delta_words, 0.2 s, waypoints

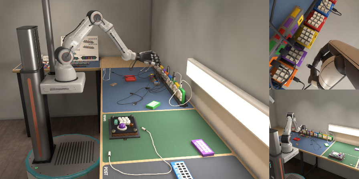R 221 505 1973, 86 20 -48, 48 4 88, 0, tips 25 52 155, 27 78 156, 10 64 89, -14 61 79, -31 59 72. Base. Camera 659, 0 35 94, 100 -1 0

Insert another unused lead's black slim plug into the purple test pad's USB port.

R right 13 down 9 away 6 tipaway 1 ccw 1t502517490i502489495m500500499r499501499l500500500 B500500500
